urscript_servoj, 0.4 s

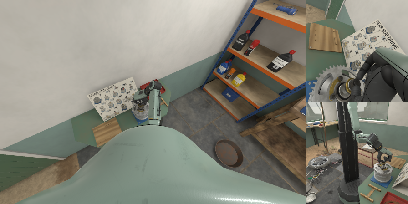R joints 5 18 89 37 -99 -74, 583 78 197, 0 0 -100, 21 98 0, 7, tips 22 37 128, 24 74 130, 8 53 85, -14 49 76. Torso joints 827. Base. Head -3 58. Camera 99 -4 992, 53 -3 -85, -5 -100 0
servoj([0.0913, 0.3122, 1.5479, 0.6479, -1.7314, -1.2991])
rq_move(240)
set_thumb([0.022, 0.037, 0.128])
set_index([0.024, 0.074, 0.130])
set_middle([0.008, 0.053, 0.085])
set_ring([-0.014, 0.049, 0.076])
set_torso([0.827])
set_base([0.000, 0.000, 0.0000])
set_head([-0.0547, 1.0132])

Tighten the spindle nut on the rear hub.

servoj([0.0427, 0.1252, 1.8013, 0.4255, -1.4342, -0.7005])
rq_move(255)
set_thumb([0.023, 0.044, 0.125])
set_index([0.025, 0.066, 0.126])
set_middle([0.008, 0.053, 0.080])
set_ring([-0.014, 0.049, 0.072])
